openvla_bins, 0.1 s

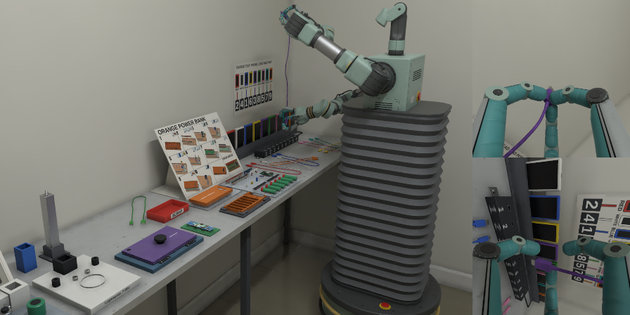R 229 -186 2285, -79 18 58, 2 -95 32, 36, tips 0 -26 133, 23 13 132, -23 13 133. L 219 -675 2143, -76 -54 35, 35 -80 -48, 9, tips 0 6 132, 14 -8 132, -14 -7 132. Base. Camera 679, 0 -96 -29

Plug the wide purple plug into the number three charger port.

128 128 128 128 128 128 64 128 128 128 128 128 128 128 128 128 128 128 128 128 128 128 0 128 128 128 128 128 128 128 128 128 128 128 128
